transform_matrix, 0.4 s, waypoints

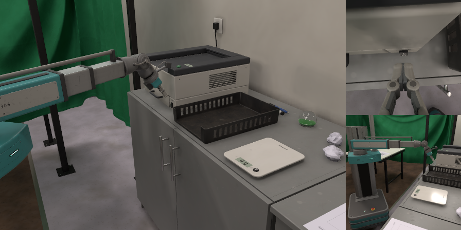R 418 715 92, 41 39 -83, 69 -73 0, 0. Camera 865 -553 571, -29 87 -40, 95 30 -4
matrix: 0.602 0.685 0.410 0.418 0.564 -0.728 0.389 0.715 0.565 -0.003 -0.825 0.092; gripper: 0.000

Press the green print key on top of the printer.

matrix: 0.609 0.685 0.400 0.418 0.570 -0.729 0.379 0.715 0.551 -0.003 -0.834 0.198
